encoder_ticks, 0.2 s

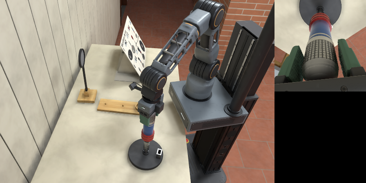R joints -36 14 106 1 60 84, 399 246 1090, 0 1 -100, -75 -66 0, 56. Torso joints 556. Base. Camera 596 815 1753, -18 -73 -66, -98 21 4
1642,2203,3259,2054,2729,3002,56,556,0,0,2048

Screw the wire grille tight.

1642,2202,3261,2054,2725,2695,56,556,0,0,2048
